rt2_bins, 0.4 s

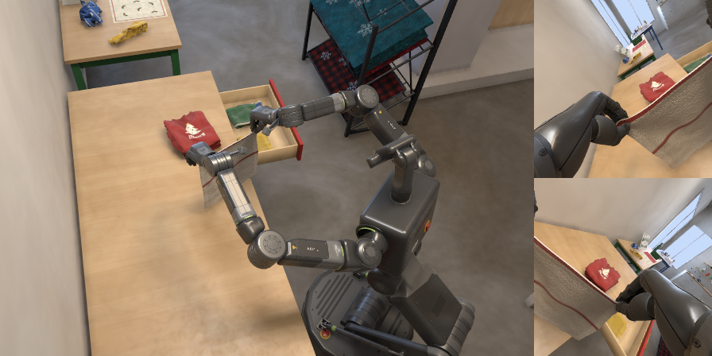R 638 15 1078, 24 -2 -97, 96 -12 24, 0, tips 14 41 125, 20 52 126, 4 49 125, -12 46 120, -27 49 110. L 696 254 1073, 26 -11 -96, -89 35 -28, 0, tips 17 -44 122, 22 -57 125, 4 -52 124, -12 -50 122, -28 -53 109. Base. Camera -60 1062 2383, 32 -53 -78, -82 -57 6

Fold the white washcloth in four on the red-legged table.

0 126 158 128 127 134 110 255 128 128 128 128 128 128 128 128 128 128 128 128 128 128 128 144 151 127 130 131 113 255 128 128 128 128 128 128 128 128 128 128 128 128 128 128 128 128 128 128
